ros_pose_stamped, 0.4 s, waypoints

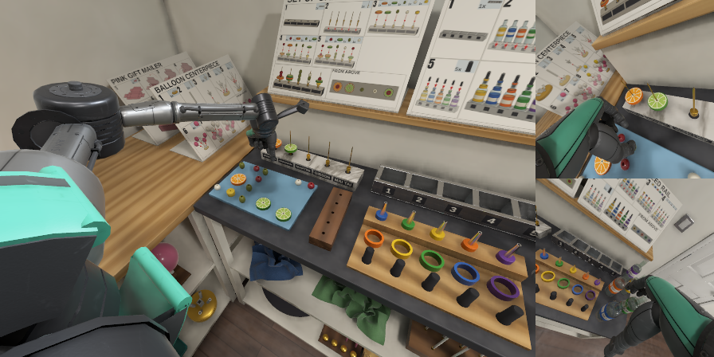R 441 -176 282, 0 0 -100, 100 0 0, 96, tips 15 -12 123, 21 106 124, 4 106 125, -13 107 122, -28 104 102. L 568 476 90, 7 -4 -100, -53 -85 -1, 13, tips 15 -26 124, 15 -67 125, 7 -43 75, -10 -40 66, -22 -39 60. Base. Head 41 35. Camera 125 58 516, 53 53 -66, 65 -76 -9
right_pose: {position: {x: 0.4412, y: -0.1764, z: 0.2817}, orientation: {x: -0.707, y: -0.707, z: 0.000, w: 0.001}}
right_gripper: {position: 0.0960}
right_thumb: {thumb_x: 0.0149, thumb_y: -0.0120, thumb_z: 0.1231}
right_index: {index_x: 0.0211, index_y: 0.1056, index_z: 0.1242}
right_middle: {middle_x: 0.0039, middle_y: 0.1063, middle_z: 0.1253}
right_ring: {ring_x: -0.0126, ring_y: 0.1067, ring_z: 0.1216}
right_little: {little_x: -0.0282, little_y: 0.1044, little_z: 0.1022}
left_pose: {position: {x: 0.5678, y: 0.4764, z: 0.0897}, orientation: {x: 0.960, y: -0.277, z: 0.039, w: 0.008}}
left_gripper: {position: 0.0135}
left_thumb: {thumb_x: 0.0151, thumb_y: -0.0264, thumb_z: 0.1243}
left_index: {index_x: 0.0152, index_y: -0.0665, index_z: 0.1253}
left_middle: {middle_x: 0.0066, middle_y: -0.0431, middle_z: 0.0745}
left_ring: {ring_x: -0.0101, ring_y: -0.0401, ring_z: 0.0662}
left_little: {little_x: -0.0217, little_y: -0.0391, little_z: 0.0599}
base: {forward: 0.0000, left: 0.0000, turn_left: 0.000}
head: {pan: 0.713, tilt: 0.617}

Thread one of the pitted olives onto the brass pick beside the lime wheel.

right_pose: {position: {x: 0.4414, y: -0.1763, z: 0.2808}, orientation: {x: -0.708, y: -0.707, z: 0.000, w: 0.000}}
left_pose: {position: {x: 0.5368, y: 0.4837, z: 0.0737}, orientation: {x: 0.960, y: -0.277, z: 0.036, w: 0.010}}
left_gripper: {position: 0.0083}
left_thumb: {thumb_x: 0.0151, thumb_y: -0.0296, thumb_z: 0.1240}
left_index: {index_x: 0.0151, index_y: -0.0648, index_z: 0.1249}
left_middle: {middle_x: 0.0066, middle_y: -0.0432, middle_z: 0.0727}
left_ring: {ring_x: -0.0100, ring_y: -0.0401, ring_z: 0.0644}
left_little: {little_x: -0.0213, little_y: -0.0399, little_z: 0.0591}
head: {pan: 0.701, tilt: 0.615}
